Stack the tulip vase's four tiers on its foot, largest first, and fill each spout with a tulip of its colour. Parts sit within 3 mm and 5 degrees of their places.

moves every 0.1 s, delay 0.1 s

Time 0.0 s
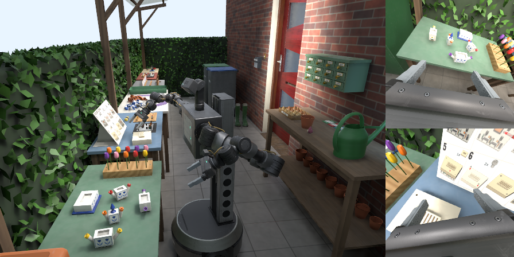C521 R379671719435564459435481573110e458637797 L492661506416554501495490599110e597659527

hold
R500499500 L500499500
R500496500e500496500 L500496500e500496500
R500492500e500492500 L500492500e500492500
R500488500e500488500 L500489500e500488500
R500485500e500485500 L500486500e500485500
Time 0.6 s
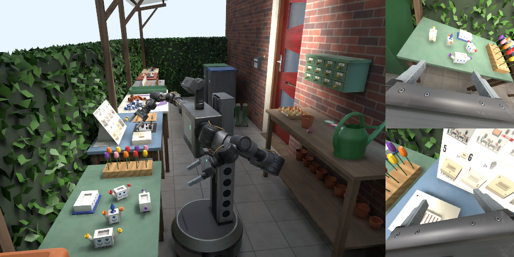C521 R379669719435564459435481573110e458636797 L492659506416554501495490599110e597657527

R500481500e500481500 L500481500e500481500
R500478500e500478500 L500477500e500478500
R500475500e499478500 L500474500e500476499
R500473500e498479499 L500473500e500475499
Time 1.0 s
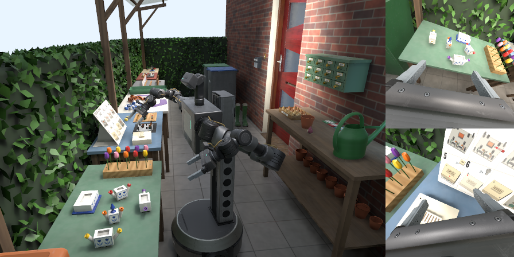C521 R379661719435564459435481573110e458629797 L492651506416554501495490599110e597650527

R500473500e498479499 L500474500e500475499
R500477500e499479500 L500477500e500478500
R500479499e500478500 L500478500e500479500
R500477500e499478500 L500477500e500477500
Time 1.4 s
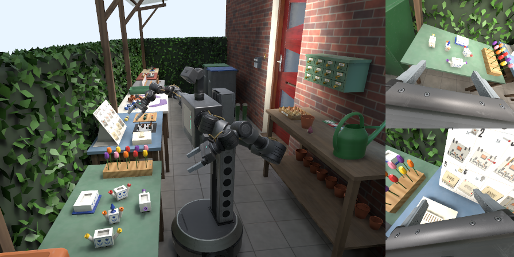C521 R379651719435564459435481573110e457621796 L492641506416554501495490599110e597641527

R500478500e500478500 L500478500e500477500
R500479500e500478500 L500479500e500479500
R500479500e500478500 L500479500e500479500
R500478500e500477500 L500478500e500478500
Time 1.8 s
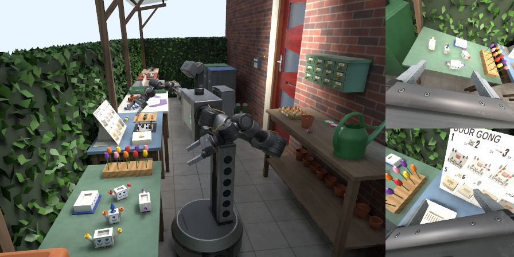C521 R379642719435564459435481573110e457612796 L492633506416554501495490599110e597632527

R500477500e500477500 L500477500e500477500
R500478500e500477500 L500477500e500477500
R500476500e499477500 L500476500e500476500
R500477500e500477500 L500477500e500477500
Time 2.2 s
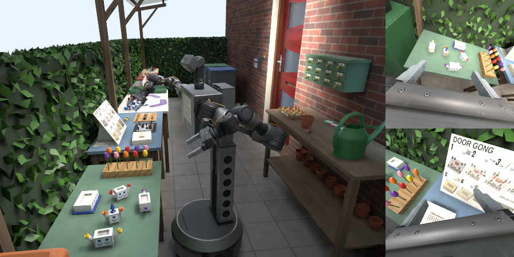C521 R379633719435564459435481573110e457603796 L492624506416554501495490599110e597623527

R500477500e500477500 L500478500e500478500
R500477500e500478500 L500477500e500478500
R500477500e500478500 L500477500e500477500
R500478500e500478500 L500478500e500478500
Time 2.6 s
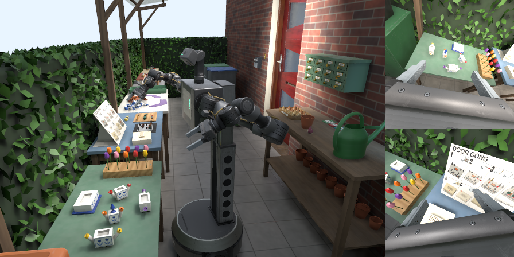C521 R379624719435564459435481573110e457594796 L492614506416554501495490599110e597614527

R500478500e500478500 L500479500e500478500
R500478500e500477500 L500478500e500479500
R500477500e500477500 L500477500e500477500
R500478500e501477500 L500478500e500478500
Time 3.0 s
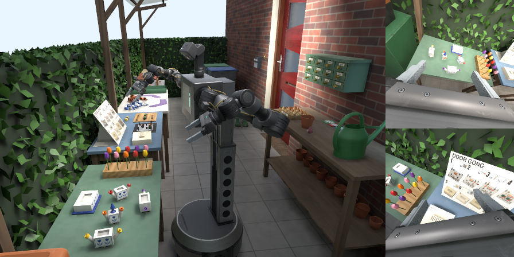C521 R379615719435564459435481573110e457585796 L492606506416554501495490599110e597605527

R500477500e500477500 L500477500e500477500
R500477500e500478500 L500477500e500477500
R500478500e500477500 L500478500e500478500
R500479500e500477500 L500478500e500478500
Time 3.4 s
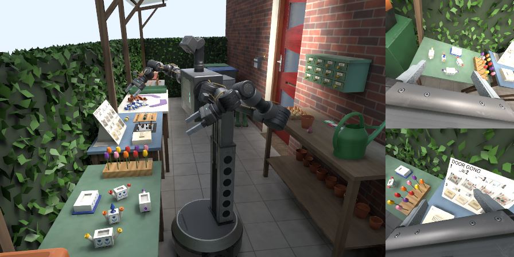C521 R379606719435564459435481573110e457576796 L491597506416554501495490599110e597596527

R500477500e500477500 L500477500e500477500
R500477500e500477500 L500477500e500477500
R500477500e500477500 L500478500e500478500
R500477500e500477500 L500477500e500477500
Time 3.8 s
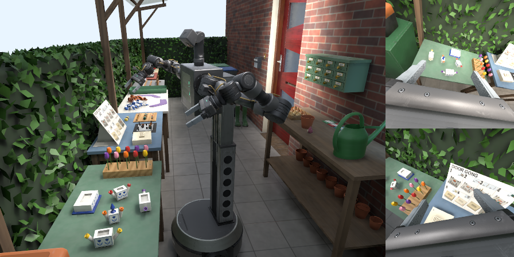C521 R379598719435564459435481573110e457567796 L491588506416554501495490599110e597587527

R500477500e500477500 L500477500e500477500
R500477500e500477500 L500476500e500477500
R500479500e500477500 L500478500e500478500
R500479500e501476500 L500479500e500479501
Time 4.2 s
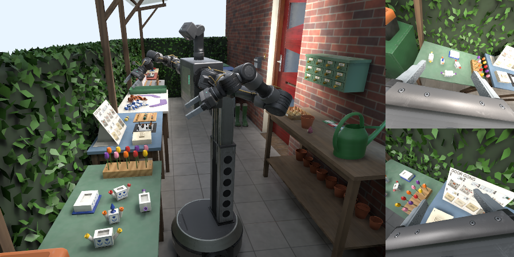C521 R378589719435564459435481573110e457558796 L491579506416554501495490599110e597578527

R500482500e502475501 L500483500e501481502
R500485500e503478501 L500486500e501484502
R501490500e501486500 L500490500e500489501
R500493500e500493500 L500493500
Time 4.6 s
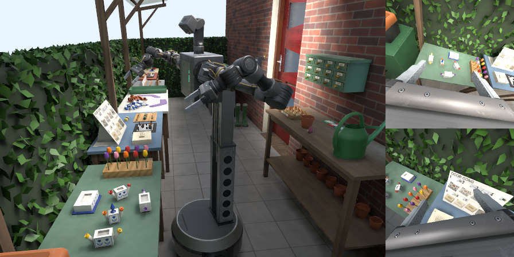C521 R378582719435564459435481573110e458549797 L491572506416554501495490599110e597570527

R500497500
hold
hold
hold
B500500501
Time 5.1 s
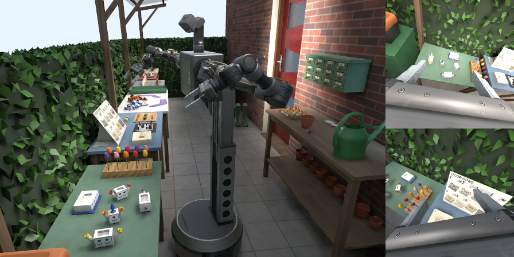C521 R378581719435564459435481573110e458547797 L491571506416554501495490599110e597569527

B500500505
B500500512
B500500521
R500499499 L501500499 B500500529
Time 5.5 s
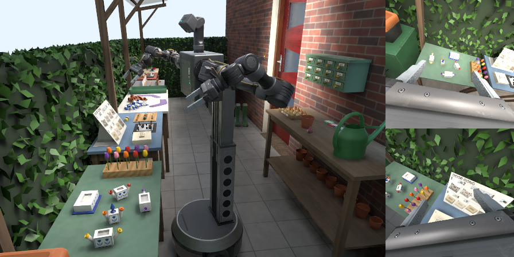C521 R377581716436564458433481572110e456547796 L494571505416554500493490599110e599569528

B500500537
B500500543
R500500499 L501500500 B500500550
B500500556
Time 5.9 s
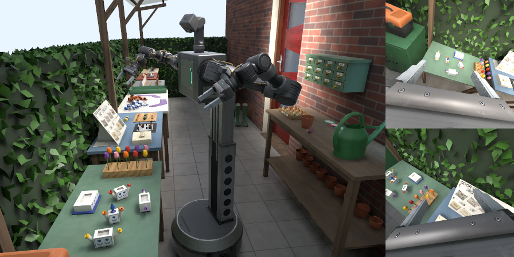C521 R370581699441564451426481564110e441547788 L511571503416554490482490598110e611569537

R499500499 L501499500 B500500563
L501499500 B500500568
R500499499 B500500573
B500500577
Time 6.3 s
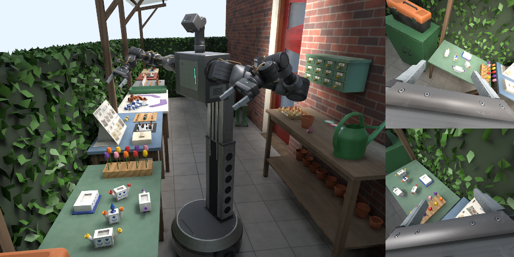C521 R363581670451564441415481549110e417548772 L538571504420554475464490593110e629569554

B500500580
B500500583
R500500500 B500500585
B500500587
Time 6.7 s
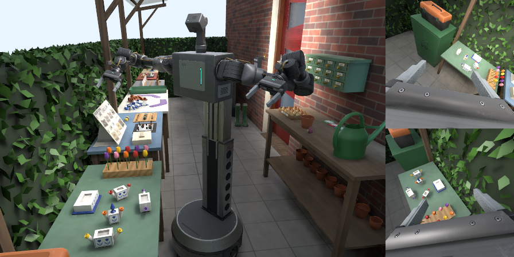C521 R363581632467564431406481528110e392548744 L572571511428554457444490582110e648569582

L501500500 B500500587
B500500587
B500500587
B500500584
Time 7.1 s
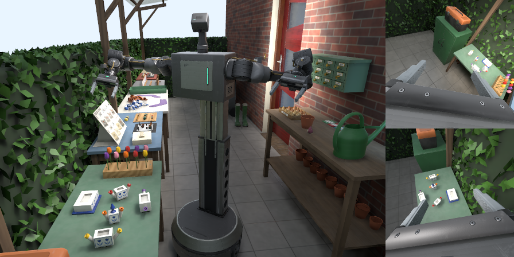C521 R372581593485564425402481503110e372548708 L605571528441554440425490565110e660569616

B500500582
B500500579
L499500500 B500500575
B500500571
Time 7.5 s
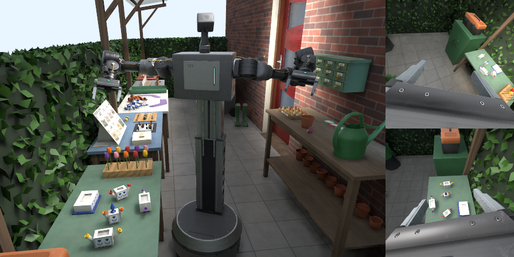C521 R389581559503564424404481480110e362548671 L631571551457554428412490546110e664569650

B500500566
B500500560
B500500554
B500500547
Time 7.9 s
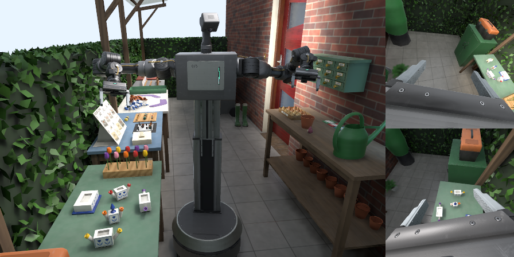C521 R408581536517564425409481463110e360548639 L647571573471554421405490528110e661569677

R499500501 B500500541
L499500499 B500500533
B500500525
B500500517
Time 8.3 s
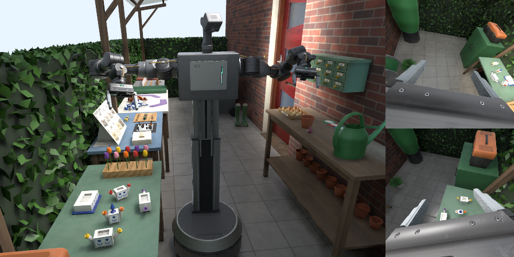C521 R421581524525564428414481453110e363548620 L654571588480554418402490518110e657569694

R499500501 L499499499 B500500509
B502500503
B510500499
B521500499
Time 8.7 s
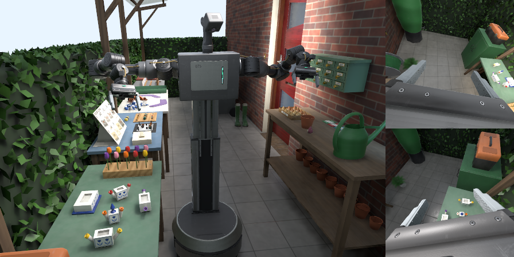C521 R424581522527564428415481451110e363547615 L655571590482554418402490515110e655569698

B532500499
B542500500
B550500500
B558500500
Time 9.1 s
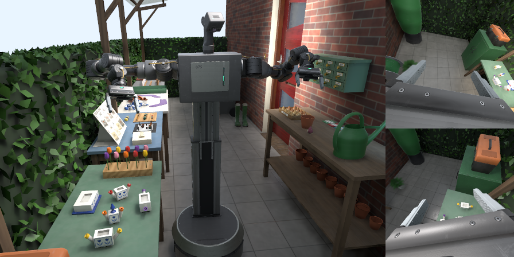C521 R424581508527564428415481451110e364547604 L656571576482554418402490515110e656569686

B564500499
B568500499
B570500499
B570500500
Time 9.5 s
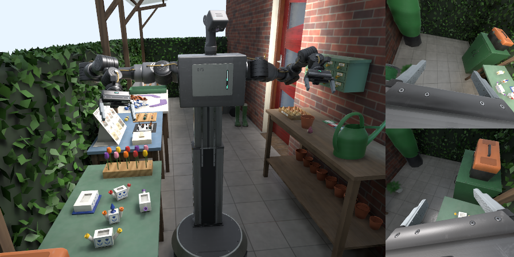C521 R426581481527564428415481451110e365547578 L657571549482554418402490515110e657569660

B568500500
B566500500
B559500500
B553500500
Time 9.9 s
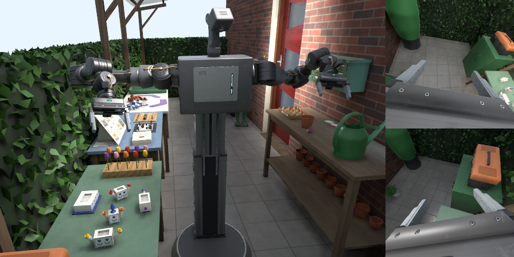C521 R427581452527565429415481451110e367547549 L659571520482554418402490516110e659569631

B544500500
B535500499
B525500499
B513500500
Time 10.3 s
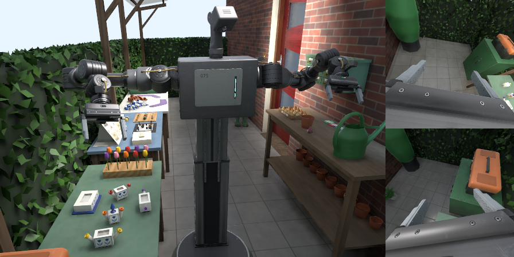C521 R428581434527565429415481451110e368547530 L660571502482554418402490516110e660569612

B504500497
B501500488
B503500474
R499500500 L500500499 B505500460
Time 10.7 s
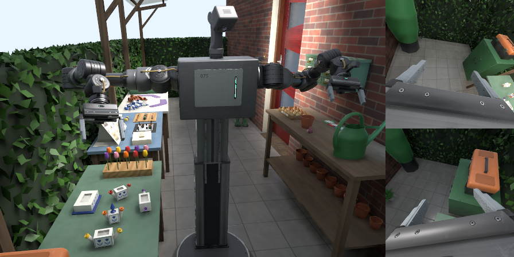C521 R425581436525564428414481453110e368547529 L659571498480554418402490518110e661569607

R498501497 L499501495 B506500448
B508500438
L498500499 B509499430
R499500503 L499499501 B509499424
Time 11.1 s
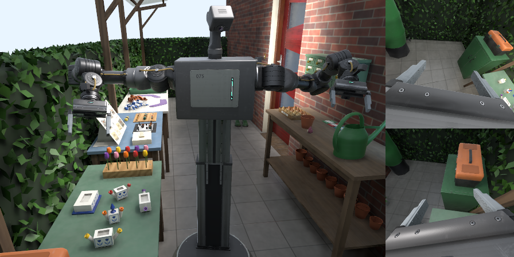C521 R407581449514564425408481467110e365547549 L647571474467554422406490533110e666569585

B509499421
B510499422
B510499424
B509499429
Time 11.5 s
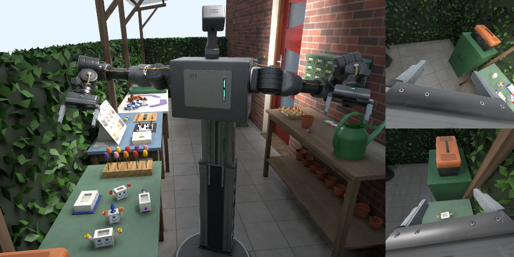C521 R385581476496564423402481489110e367546582 L625571446451554432416490553110e668569548

B508499436
B506499447
R501499501 B505500459
R501499500 B503500471
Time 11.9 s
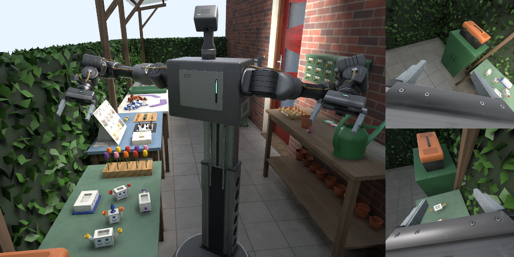C521 R372581499483564425402481506110e374546608 L602571426439554442427490567110e664568519

L502500501 B502500485
R501500497
L502500500
hold
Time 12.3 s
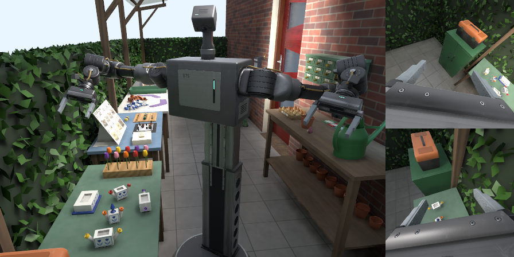C521 R370581504480564426402481510110e376547615 L598571423437554444429490570110e661569510

hold
hold
hold
hold
R503514504501498499478
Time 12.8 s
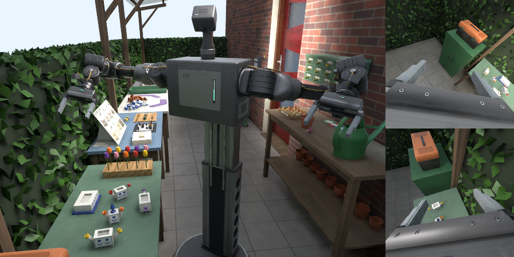C521 R370581504480564426402481510110e376547614 L598571423437554444429490570110e661569511

R506530509501495499500
R510546514501494498500
R513552517501493498500
R517556518502493497500
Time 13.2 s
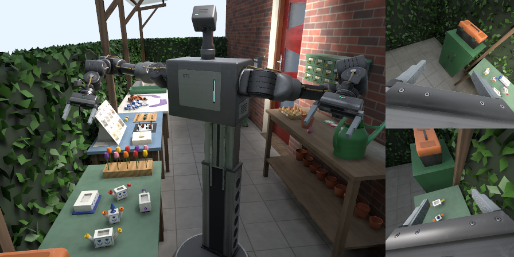C521 R372591506485566426402482505094e380541620 L598571423437554444429490570110e661569511

R520557518503494497500
R523556517503495498500
R526555516502495498500
R528555516502495498500
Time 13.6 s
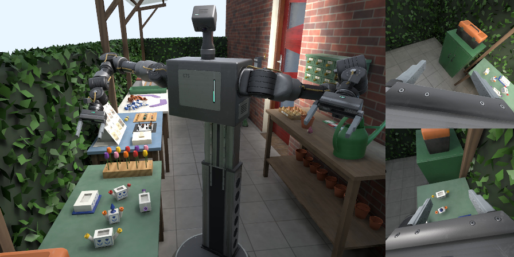C521 R380613513493568427401485496088e381540621 L598571423437554444429490570110e661569511

R529553516503495498500
R530552516503496498500
R531552515503496498500
R531552515503496498500
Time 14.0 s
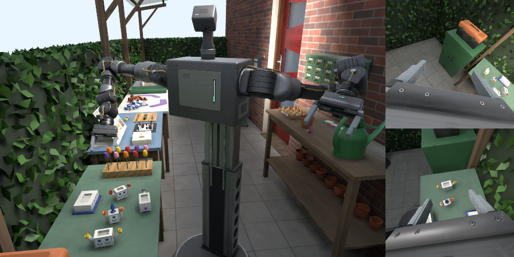C521 R391634520500571430401488489088e379548619 L598571423437554444429490570110e661569511

R532552515503496498500
R532551516503497498500
R532552517504497498500
R531551516504498498500
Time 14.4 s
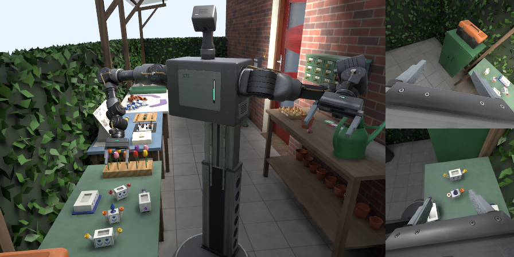C521 R403655526505574433402491483088e378562616 L598571423437554444429490570110e661569511

R532551516504498497500
R532551516504498497500
R532551517504498498500
R530550517504498498500e512539492
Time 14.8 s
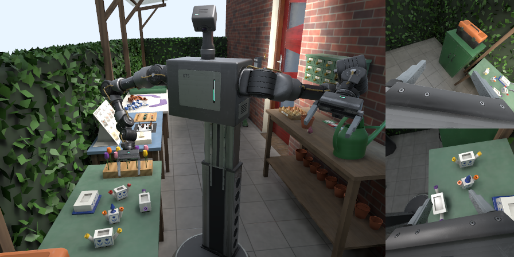C521 R416675533510577437402496480088e380578613 L598571423437554444429490570110e661568511

R529548517505498498500
R523539513504499499500
R518529511503500499500
R510516506502500499500
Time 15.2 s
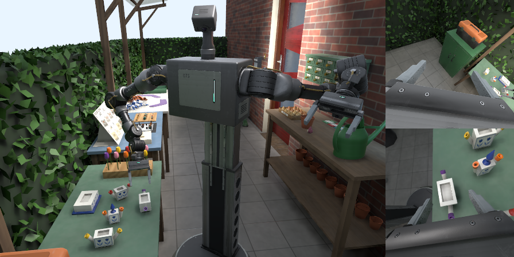C521 R427694539513580441403499478088e386593611 L598571423437554444429490570110e661568511

hold
hold
hold
hold
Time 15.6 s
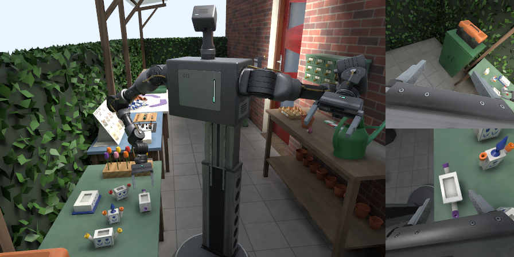C521 R429698541513581443403500478088e387596610 L598571423437554444429490570110e661569511

R501511492
R503522484
R504531477
R504532477
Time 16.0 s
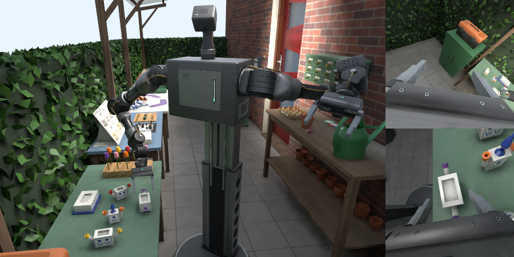C521 R430703537514581443403500477088e389600608 L598571423437554444429490570110e661569511

R503530479500499501500
R503524483
R502514490
hold
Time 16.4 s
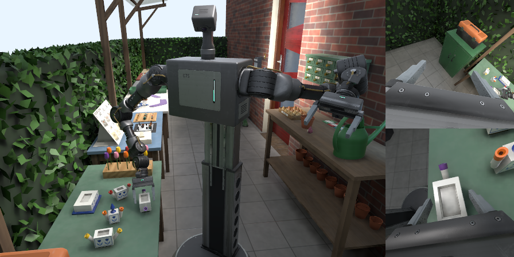C521 R432714529513581443403500477088e393610601 L598571423437554444429490570110e661568511

hold
hold
R500500500500500500460
R500500500500500500460
R500500500500500500460
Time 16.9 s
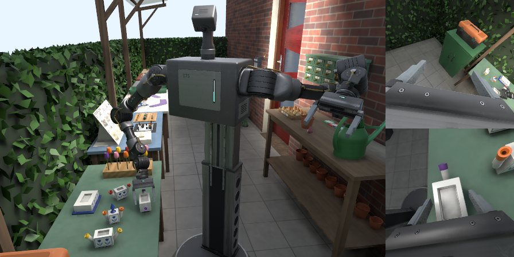C521 R432715529513581443403499477081e394612600 L598571423437554444429490570110e661569511

R500499500500500500460
R500499500500500500460
R500500500500500500490
R500492500500500500490
R499479500500500500490
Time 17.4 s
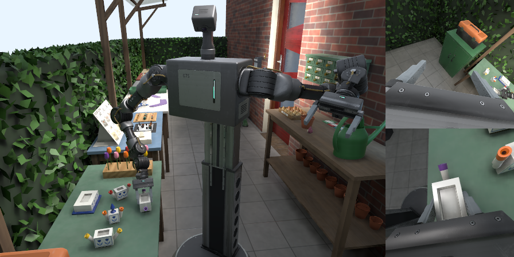C521 R432715529513581443403499477058e394612600 L598571423437554444429490570110e661569511

R492468503500501500500
R480463507500502500500
R466466511501503500500
R455473513501504500500
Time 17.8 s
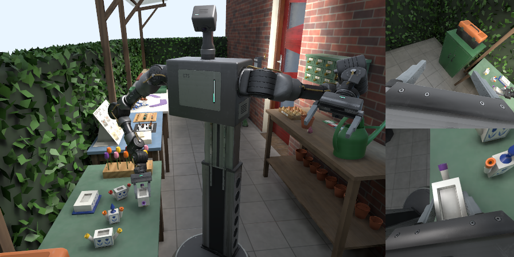C521 R429705530513581443402499478058e389604604 L598571423437554444429490570110e661569511

R448480514500504500500
R445483514500504500500
R445484514500504500500
R445484514500504500500
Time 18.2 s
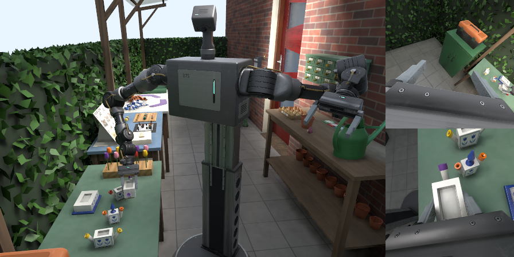C521 R409696535510582443401500483058e382589608 L598571423437554444429490570110e661569511

R445487514500504500500
R444490514500504500500
R445496515500504500500
R446501515499504500500
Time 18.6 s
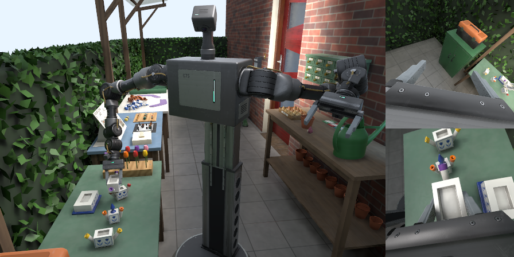C521 R387691539507582443401500488058e379579611 L598571423437554444429490570110e661569511

R453506513499503500500
R464508510499503501500
R478507506
hold
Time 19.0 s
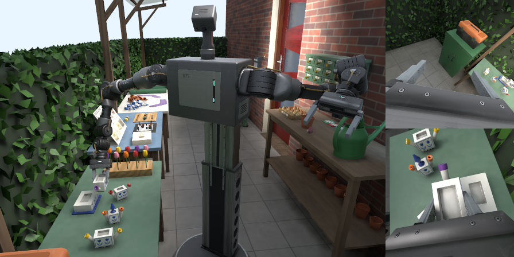C521 R368692544505581441400500492058e379579610 L598571423437554444429490570110e661569511

R498499500
hold
hold
R488501495
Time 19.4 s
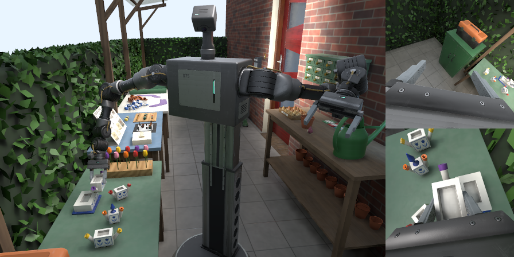C521 R366693545504581441400500493058e379580610 L598571423437554444429490570110e661569511

R475502490501499499500
R464504485
R461507485
R468515487
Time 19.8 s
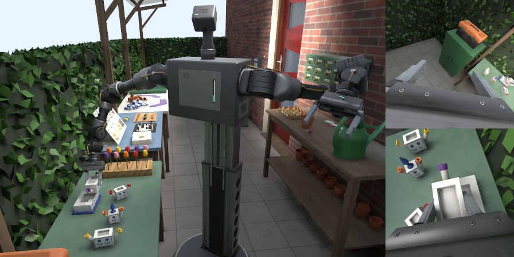C521 R358694541505581442400501492058e378582606 L598571423437554444429490570110e661569511

R479520492
R491519497
R497515500
R500511500
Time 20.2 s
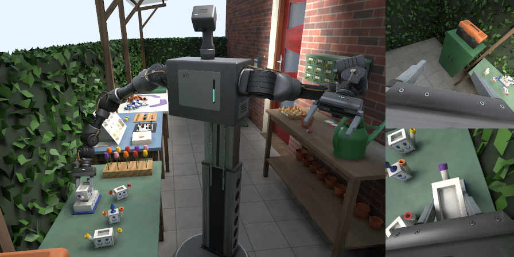C521 R348701537505581442400501492058e379592597 L598571423437554444429490570110e661569511

R501509500
hold
R500502501
hold
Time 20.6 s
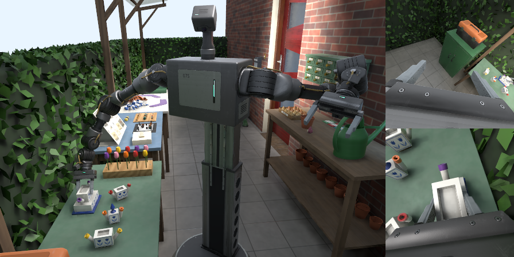C521 R348705537505581442400501493058e380595595 L598571423437554444429490570110e661569511

hold
R501500500501500500524
hold
hold
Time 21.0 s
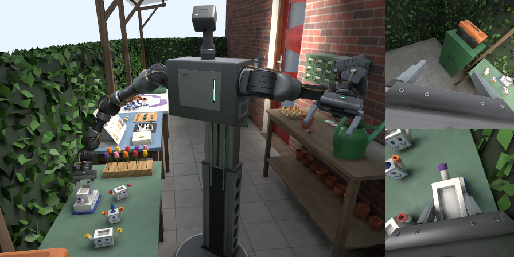C521 R348705537505581442400500493066e380595595 L598571423437554444429490570110e661569511

hold
R500498501
R499488507
R499476513
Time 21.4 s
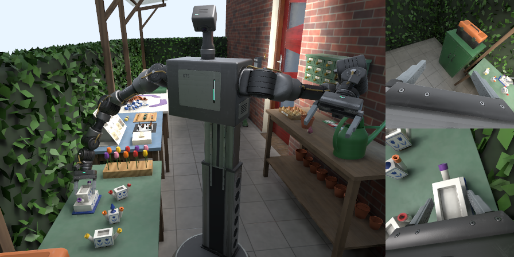C521 R348705537505582442400501492082e380595595 L598571423437554444429490570110e661569511

R499467516
R501466513500502500500
R504475500499507500500
R509485486499511500500
